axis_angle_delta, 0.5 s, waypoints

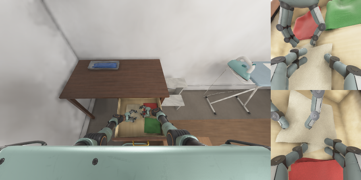R 486 -60 699, 37 57 -73, 89 1 46, 37, tips 0 -27 145, 12 27 146, -12 28 147. L 441 -3 700, 37 -70 -61, -86 -1 -51, 38, tips 0 28 145, 12 -27 147, -12 -28 147. Base. Head 0 55. Camera 125 0 1600, 57 0 -82, 0 -100 0

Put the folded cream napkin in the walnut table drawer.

right position: -1.5 0.2 -0.2; rotation: 0.30 0.94 -0.14 0.1; gripper: 4.1; thumb: 0.0 -0.4 0.1; index: 0.0 0.0 0.0; middle: 0.0 -0.1 0.0
left position: 0.0 0.0 0.0; rotation: 0.78 -0.31 -0.54 0.5; gripper: 4.1; thumb: 0.0 0.3 0.1; index: 0.0 0.0 0.0; middle: 0.0 0.0 0.0
base: 0.0 0.0 0.0
head: 0.1 0.0
